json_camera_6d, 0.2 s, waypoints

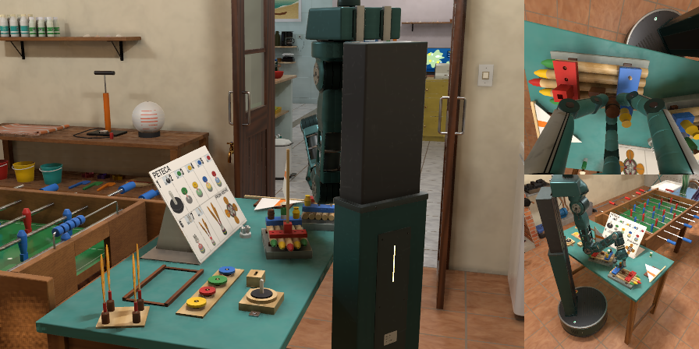R 205 53 2119, 1 97 24, -58 20 -79, 15, tips 0 -15 152, 15 9 152, -14 8 152. Base. Camera 668, -1 -97 -23
{"arm": {"position": [0.205, 0.053, 2.119], "rotation": [0.813, 0.131, -0.568, -0.582, 0.200, -0.788], "gripper": 0.015, "thumb": [0.000, -0.015, 0.152], "index": [0.015, 0.009, 0.152], "middle": [-0.014, 0.008, 0.152]}, "base": [0.000, 0.000, 0.000]}

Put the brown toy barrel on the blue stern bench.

{"arm": {"position": [0.228, 0.065, 2.093], "rotation": [0.774, 0.133, -0.619, -0.633, 0.193, -0.750], "gripper": 0.001, "thumb": [0.000, -0.007, 0.148], "index": [0.005, 0.003, 0.147], "middle": [-0.003, 0.002, 0.147]}, "base": [0.000, 0.000, 0.000]}
